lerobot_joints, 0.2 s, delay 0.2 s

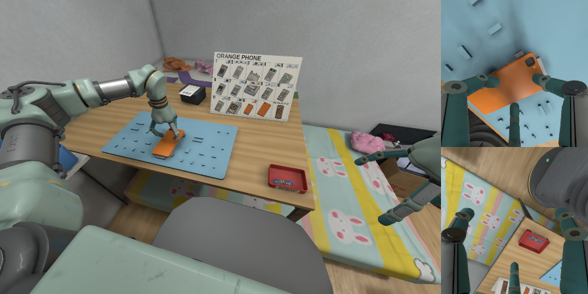R joints 113 67 -86 130 -113 130 109, 334 -308 198, 0 0 -100, 0 100 0, 142, tips 0 -82 147, 71 41 147, -71 41 147. L joints 94 57 -97 95 -121 104 6, 505 360 49, 0 0 -100, 100 1 0, 61, tips 0 42 144, 31 -18 138, -32 -18 139. Torso joints 248. Base. Camera 101 20 501, 64 17 -75, 26 -97 0
{"right_j1.pos": 112.5, "right_j2.pos": 67.0, "right_j3.pos": -85.6, "right_j4.pos": 130.0, "right_j5.pos": -113.4, "right_j6.pos": 129.6, "right_j7.pos": 109.5, "right_grip.pos": 100, "right_thumb_x.pos": 0.0, "right_thumb_y.pos": -81.8, "right_thumb_z.pos": 146.7, "right_index_x.pos": 70.7, "right_index_y.pos": 40.8, "right_index_z.pos": 146.7, "right_middle_x.pos": -70.7, "right_middle_y.pos": 40.8, "right_middle_z.pos": 146.7, "left_j1.pos": 93.6, "left_j2.pos": 57.0, "left_j3.pos": -96.5, "left_j4.pos": 95.2, "left_j5.pos": -121.4, "left_j6.pos": 104.4, "left_j7.pos": 5.8, "left_grip.pos": 43, "left_thumb_x.pos": 0.0, "left_thumb_y.pos": 42.1, "left_thumb_z.pos": 144.3, "left_index_x.pos": 31.0, "left_index_y.pos": -17.9, "left_index_z.pos": 138.2, "left_middle_x.pos": -32.0, "left_middle_y.pos": -18.3, "left_middle_z.pos": 139.3, "t1.pos": 248.1, "forward.pos": 0.0, "left.pos": 0.0, "turn_left.pos": 0.0}

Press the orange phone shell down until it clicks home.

{"right_j1.pos": 112.5, "right_j2.pos": 67.0, "right_j3.pos": -85.6, "right_j4.pos": 130.0, "right_j5.pos": -113.4, "right_j6.pos": 129.5, "right_j7.pos": 109.5, "right_grip.pos": 100, "right_thumb_x.pos": 0.0, "right_thumb_y.pos": -81.8, "right_thumb_z.pos": 146.7, "right_index_x.pos": 70.7, "right_index_y.pos": 40.8, "right_index_z.pos": 146.8, "right_middle_x.pos": -70.7, "right_middle_y.pos": 40.8, "right_middle_z.pos": 146.8, "left_j1.pos": 92.9, "left_j2.pos": 59.0, "left_j3.pos": -96.3, "left_j4.pos": 99.3, "left_j5.pos": -121.9, "left_j6.pos": 103.9, "left_j7.pos": 8.1, "left_grip.pos": 34, "left_thumb_x.pos": 0.0, "left_thumb_y.pos": 36.4, "left_thumb_z.pos": 138.6, "left_index_x.pos": 29.6, "left_index_y.pos": -17.0, "left_index_z.pos": 134.9, "left_middle_x.pos": -30.0, "left_middle_y.pos": -17.2, "left_middle_z.pos": 135.4, "t1.pos": 248.2, "forward.pos": 0.0, "left.pos": 0.0, "turn_left.pos": 0.0}
